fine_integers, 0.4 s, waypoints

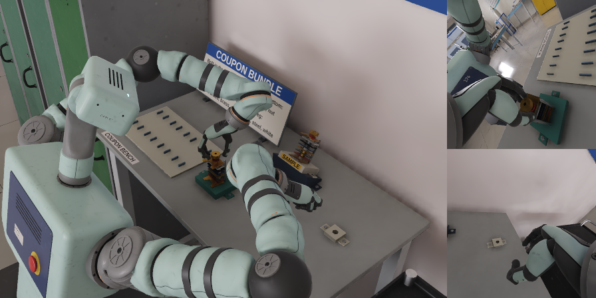R 489 -266 156, 29 24 -93, 65 -76 0, 21, tips 14 16 91, 14 63 92, 5 37 62. L 497 43 105, 0 0 -100, 86 -51 0, 31, tips 13 -17 104, 20 -61 105, 5 -61 105. Base. Camera -126 -812 937, 48 63 -61, 80 -60 0
48911,-26642,15565,-27778,-10224,-5454,2121,1395,1600,9071,1350,6282,9151,528,3679,6215,49734,4339,10510,27275,15549,44,3094,1257,-1732,10436,1961,-6077,10504,510,-6094,10543,0,0,0

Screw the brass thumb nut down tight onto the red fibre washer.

48901,-26629,15569,-27777,-10223,-5453,2145,1390,1603,9069,1389,6223,9121,529,3680,6227,49748,4486,10471,18352,25487,-56,3095,1244,-1745,10436,1957,-6019,10499,508,-6101,10539,4,18,-1
